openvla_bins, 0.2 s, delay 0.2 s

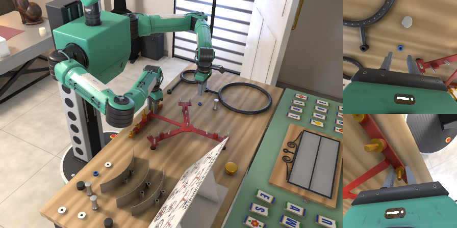R -95 -24 1580, -3 79 61, -63 -49 61, 32. L 160 -122 1641, -3 79 62, -47 53 -70, 42. Base. Camera 1006, 3 -78 -62

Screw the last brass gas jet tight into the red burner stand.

128 128 128 129 133 132 39 128 128 128 128 128 128 97 128 128 128
